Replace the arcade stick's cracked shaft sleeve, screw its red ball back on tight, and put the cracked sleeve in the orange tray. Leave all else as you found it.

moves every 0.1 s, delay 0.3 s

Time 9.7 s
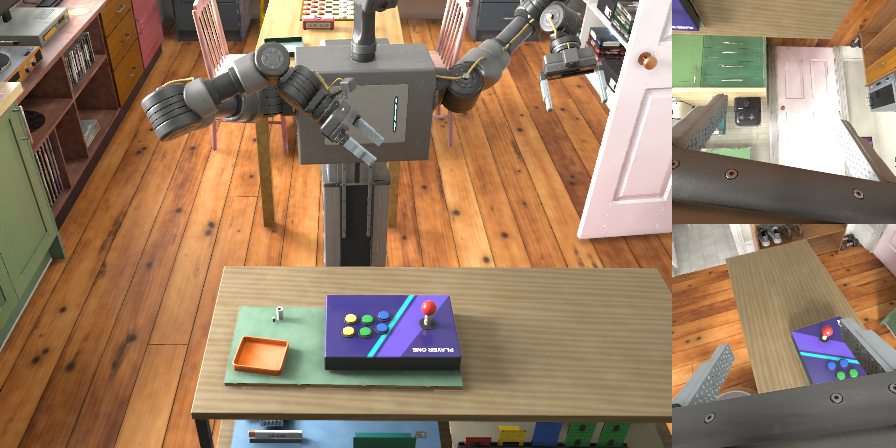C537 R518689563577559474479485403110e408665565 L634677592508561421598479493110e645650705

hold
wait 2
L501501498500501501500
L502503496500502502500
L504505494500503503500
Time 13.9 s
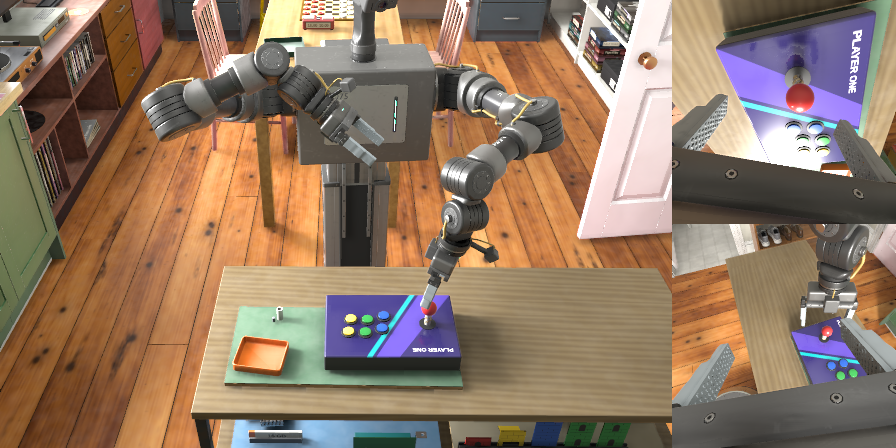C537 R518689563577558474479485403110e408665565 L548754522482598506455497411110e603673563

L498498495497506493500
L499497496498505495500
L499498497499503496500
hold
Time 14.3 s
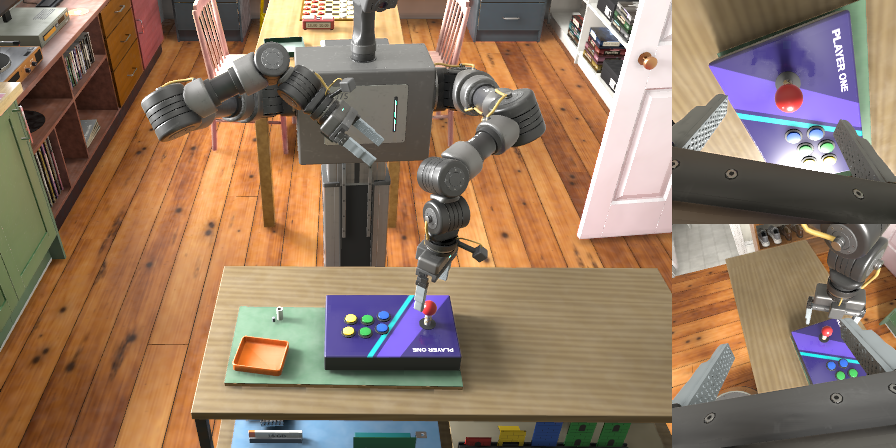C537 R518689563577558474479485403110e408665565 L546753519497600501444499417110e589667562

hold
hold
L501509500500503500479
L500519500500506500460
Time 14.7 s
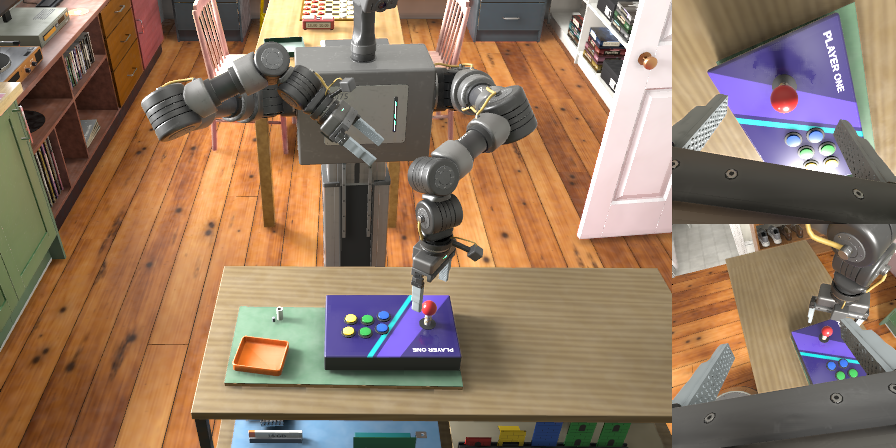C537 R518689563577558474479485403110e408665565 L546753518500600500441500419110e585666562

L500528500500508500460
L499529500499508500460
L500527500500507500471
L500522500500507500500
L500513500
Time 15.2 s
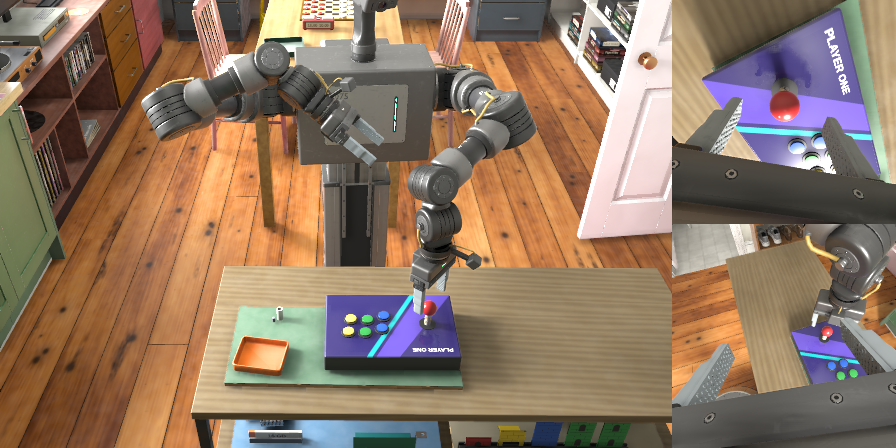C537 R518689563577558474479485403110e408665565 L546761518500600500435500424069e585672561

hold
hold
L501500501500500500460
L501500500500500500460
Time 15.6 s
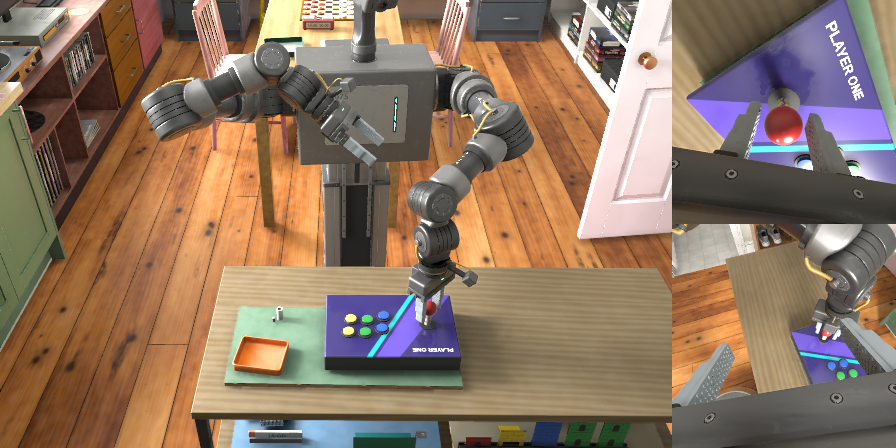C537 R518689563577558474479485403110e408665565 L546768518500600500429500429047e585676560

L500500500500500501467
hold
L500499500500496500500
L500499500500477500500
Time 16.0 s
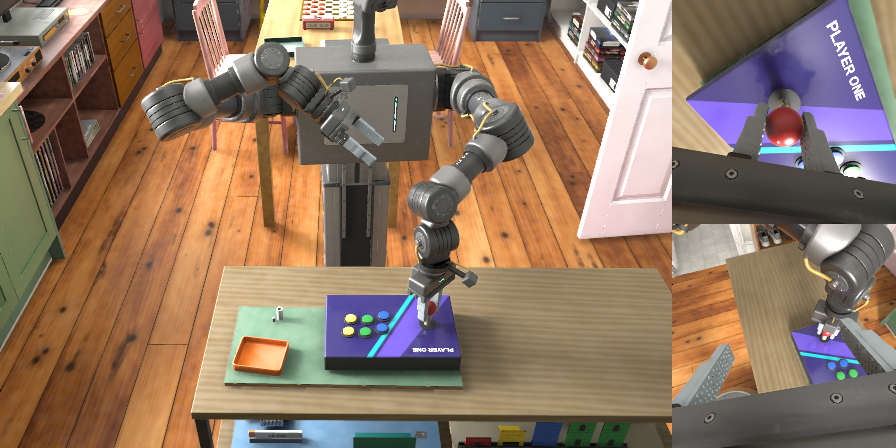C537 R518689563577558474479485403110e408665565 L546768518500600500429500429033e585676560

L500499500500455500500
L500499500500443500500
L500499500500441500500e502506499
L500499500500440500500e500500500
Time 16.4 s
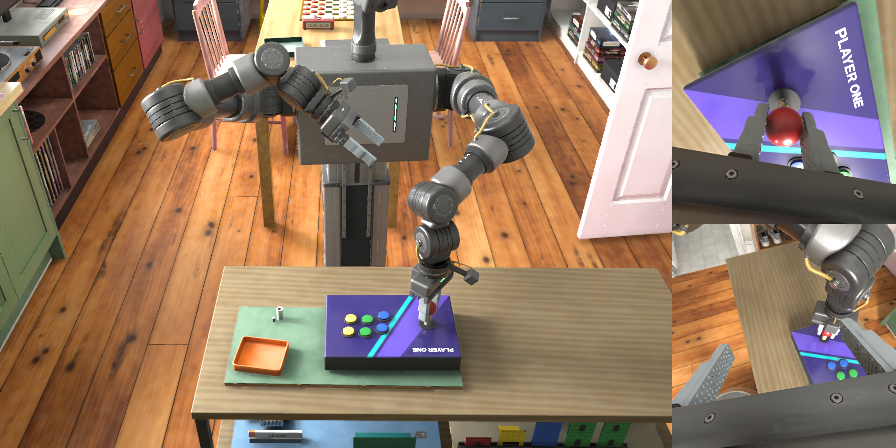C537 R518689563577558474479485403110e408665565 L546768518500600500453500412032e586677560

L500499500500440500500
L500499500500439500500e500499500
L500499500500440500500
L500499500500440499500e500497501
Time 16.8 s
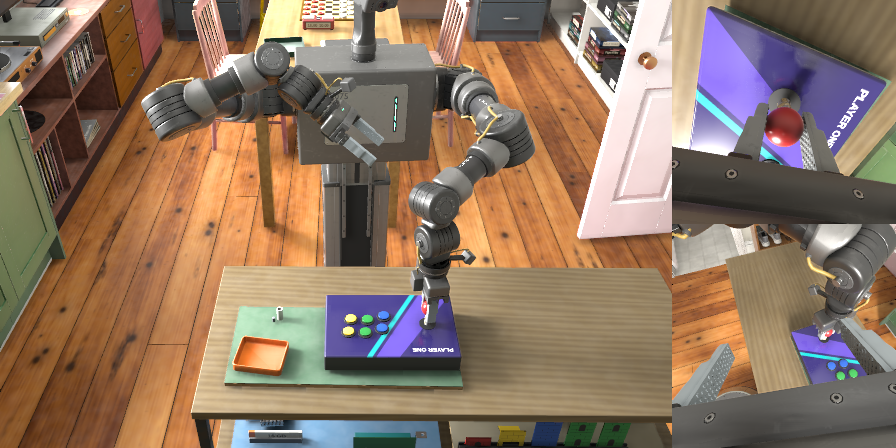C537 R518689563577558474479485403110e408665565 L546768518500600500523500403032e586679559

L500499500500439499500e499496501
L500498501500439500500e498497500
L500498501500440500500e500499500
L500498501500440500500e499498500
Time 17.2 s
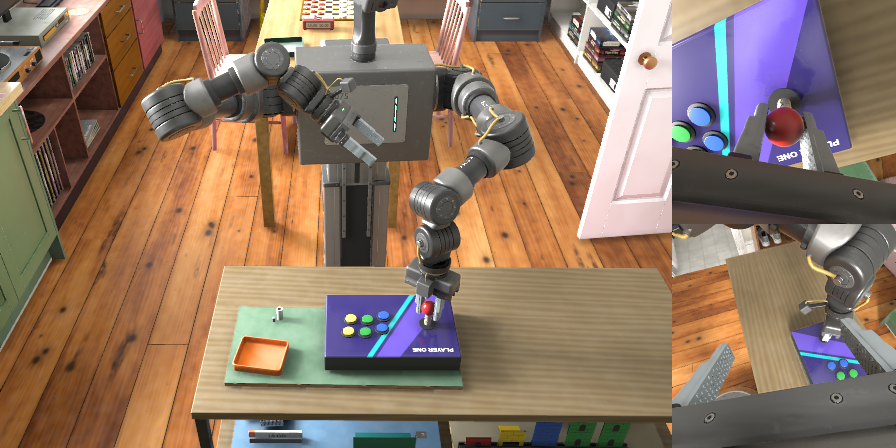C537 R518689563577558474479485403110e408665565 L546768518500600500588500452032e587680559

L500498501500440500500
L500498501500439500500e499498500
L500498501500440500500e497496500
L500498501501440500500e497497500
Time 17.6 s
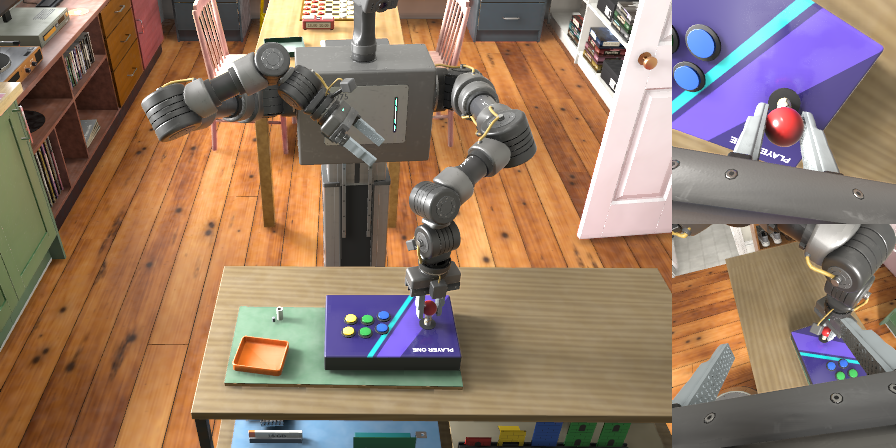C537 R518689563577558474479485403110e408665565 L546768518500600500595500532032e587679559

L499498501501440500500e498499500
L499498500500440500500e499500500
L499498500500440500500e499500500
L499497500500440500500e499499500
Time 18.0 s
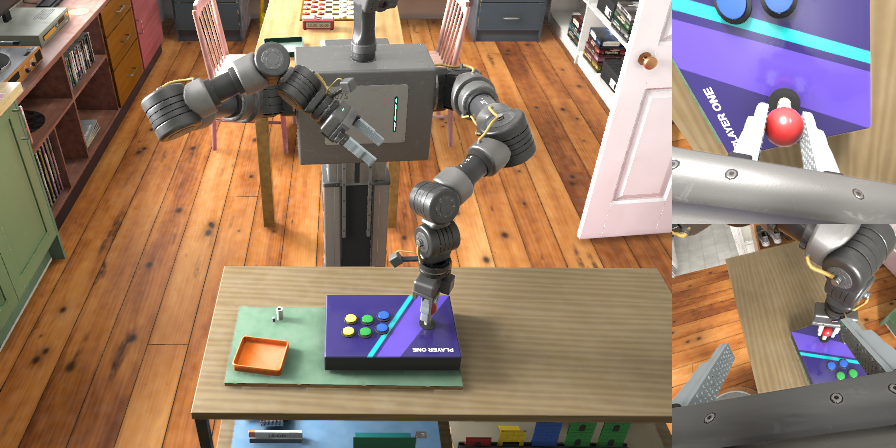C537 R518689563577558474479485403110e408665565 L546768518500600500530500595032e587679559

L499497500500439500500e500500500
L499497500500439500500e499500500
L499497500500440500500e500497501
L499497500500440500500e501498501
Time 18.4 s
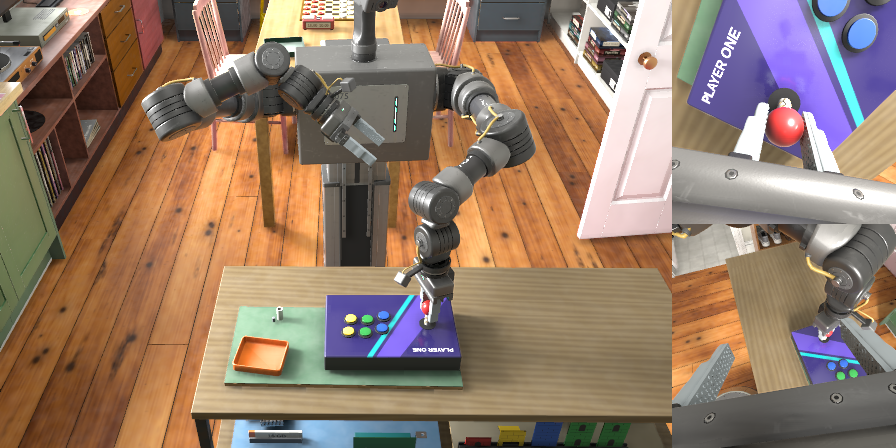C537 R518689563577558474479485403110e408665565 L546768518500600500450500586032e587679559

L499497500500443500500
L500497500500462500500
L500497500500483500500
hold
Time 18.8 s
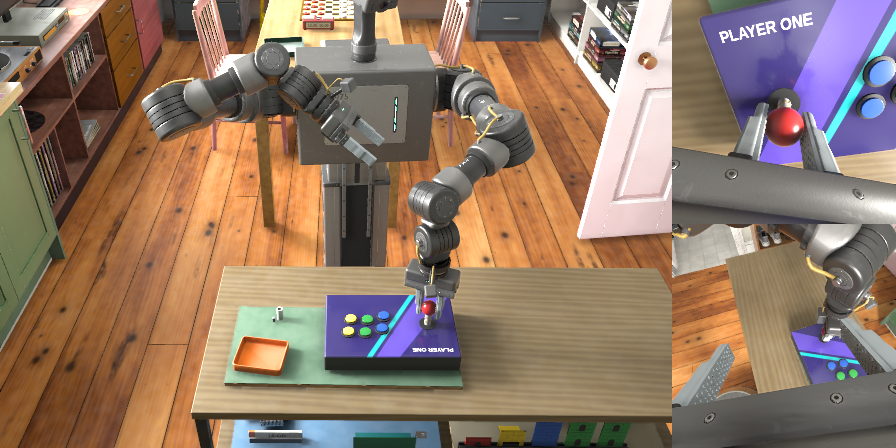C537 R518689563577558474479485403110e408665565 L546768518500600500405500532032e586679559

hold
hold
L500497500500505500511
L500498500500511500500
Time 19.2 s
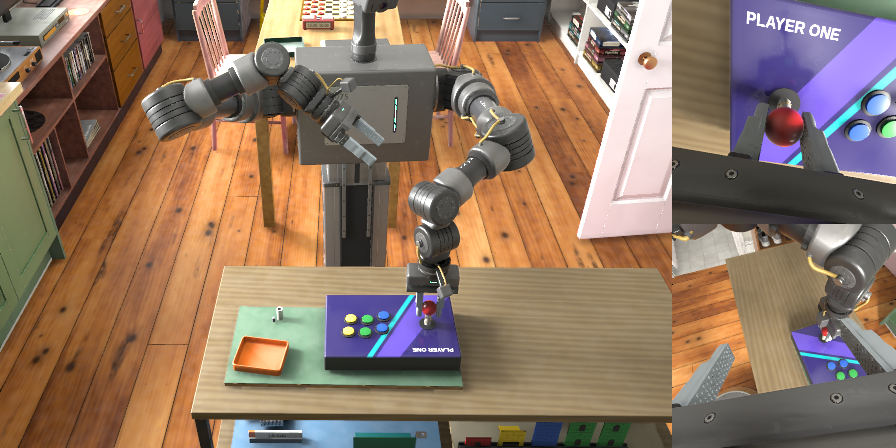C537 R518689563577558474479485403110e408665565 L546768518500600500400500508032e587681559

L500499500500529500500e498491501
L500502501500546500500
L500501500500555500500
L500501500500557500500e495487502
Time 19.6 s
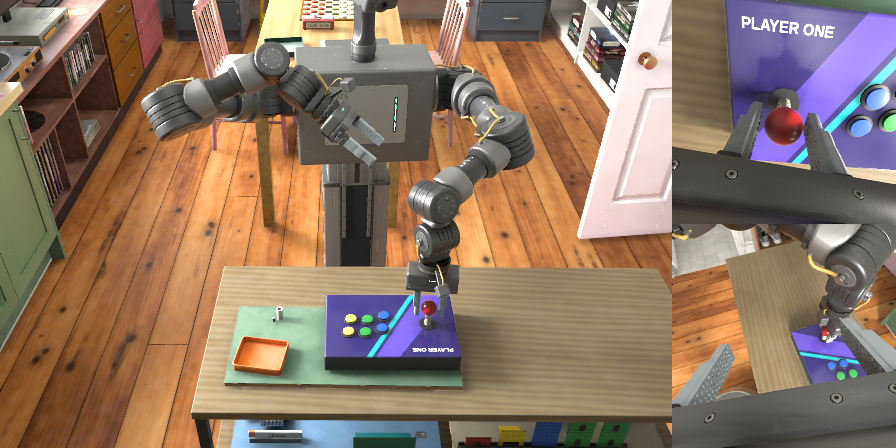C537 R518689563577558474479485403110e408665565 L546768518500600500403500526043e587679559

L500500500500557500500
L500500501500558500500
L500500501500558500500
L500500500500558500500
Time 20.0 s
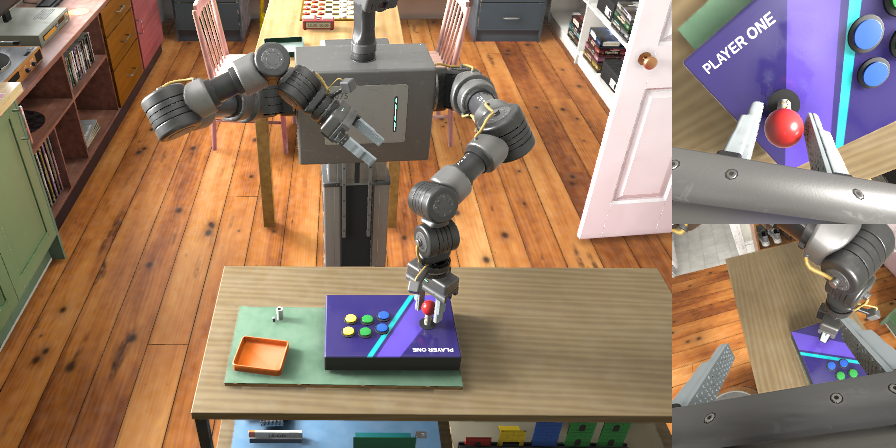C537 R518689563577558474479485403110e408665565 L546768517500600500441500581043e585676560

L500499500500558500500e498496501
L500499500500557500500e500500500
L500500500500557500500e501501500
L500500500500558500500e500500500
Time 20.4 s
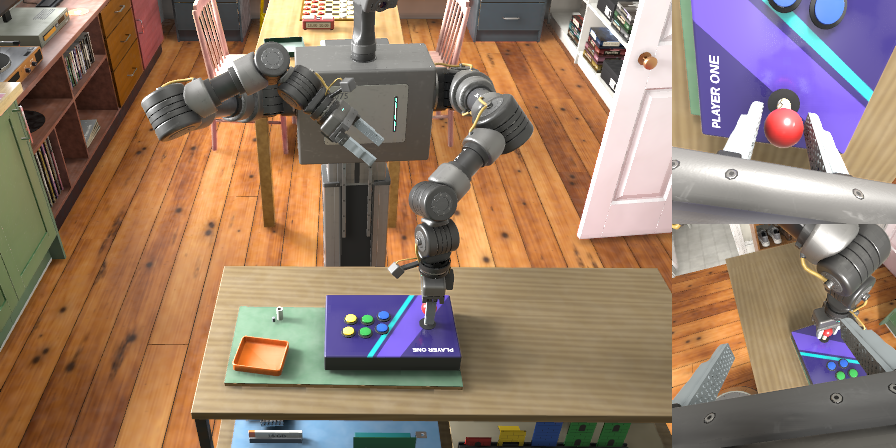C537 R518689563577558474479485403110e408665565 L546768518500600500517500599043e583671561

L500500500500557500500e499500500
L500500500500558500500e500500500
L500500500500558500500e501501500
L500500501500558500500
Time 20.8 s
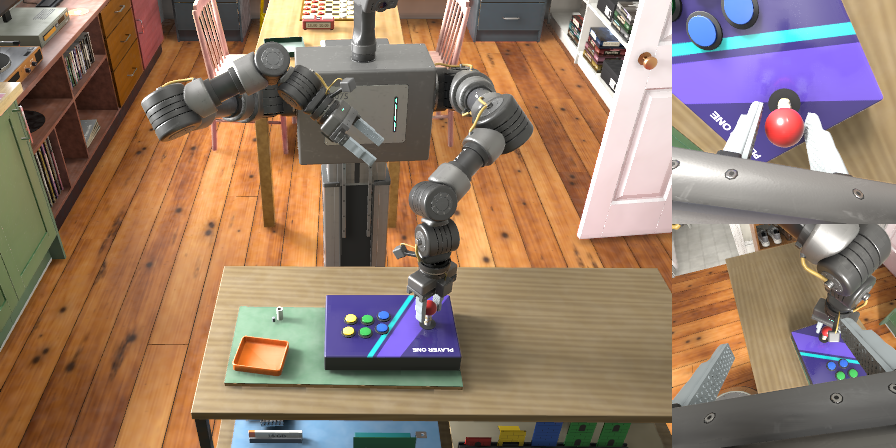C537 R518689563577558474479485403110e408665565 L546768518500600500587500549043e583671561

L501500501500557500500e500499500
L500499500500558500500e501501500
L500500500500558500500e502504499
L500500500500558500500
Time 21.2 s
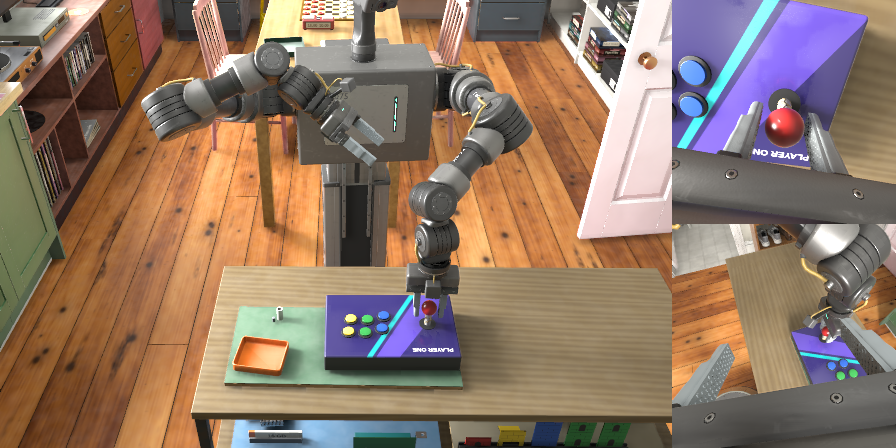C537 R518689563577558474479485403110e408665565 L546768518500600500596500472043e583670561

L500500500500558500500e500500500
L500499500500557500500e502502500
L500500500500558500500
L501500500500557500500e499499500
